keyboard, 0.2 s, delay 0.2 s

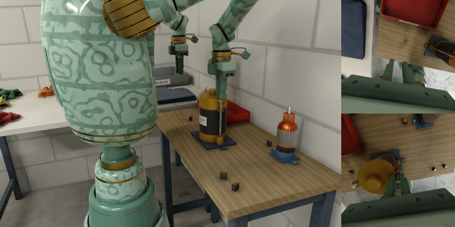R 165 263 894, 1 100 -1, 32 -1 -95, 12. L 31 230 1190, -1 100 0, 30 0 -95, 23. Base. Camera 1243, -2 34 94, 100 4 0

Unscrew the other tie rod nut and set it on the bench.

R> e19 z15
